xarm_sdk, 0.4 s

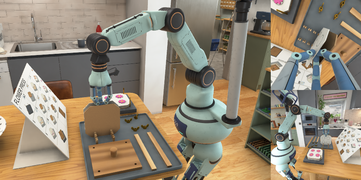R 533 139 1103, -1 0 -100, 0 100 0, 1, tips 0 -10 147, 7 5 146, -6 4 147. Base. Camera 654 996 1545, -28 -87 -40, -96 29 2
arm.set_servo_cartesian([533.1, 138.6, 1102.5, -179.7, -0.6, 179.8])
arm.set_gripper_position(5)
arm.move_thumb(0.0, -9.6, 146.6)
arm.move_index(7.2, 4.6, 146.2)
arm.move_middle(-5.6, 4.4, 146.6)
base.move(0.0, 0.0, 0.0)

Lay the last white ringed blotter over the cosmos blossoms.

arm.set_servo_cartesian([532.6, 138.7, 1119.0, -180.0, -0.5, 179.6])
arm.set_gripper_position(0)
arm.move_thumb(0.0, 1.9, 140.8)
arm.move_index(-3.9, -3.0, 138.6)
arm.move_middle(5.6, -4.5, 138.5)
base.move(-0.2, -0.1, 0.0)
